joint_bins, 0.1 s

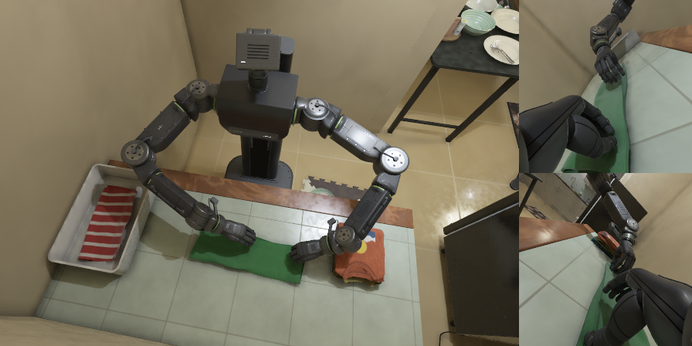R joints 82 33 -94 97 114 -35 -40, 491 37 884, 2 29 -96, 6 95 29, 59, tips 13 4 104, 18 76 105, 3 75 105, -11 76 102, -23 77 91. L joints 86 68 -100 96 140 -43 -71, 515 233 879, 10 -29 -95, -33 89 -31, 4, tips 14 -32 104, 18 -48 105, 3 -49 105, -11 -49 102, -23 -51 92. Torso joints 645. Base. Camera 760 122 1909, -46 -7 -89, -18 98 2

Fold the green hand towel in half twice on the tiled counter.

128 128 128 128 128 128 128 194 128 128 128 128 128 128 128 128 128 128 128 128 128 128 128 128 128 128 128 128 128 128 32 128 128 128 128 128 128 128 128 128 128 128 128 128 128 128 128 128 128 128
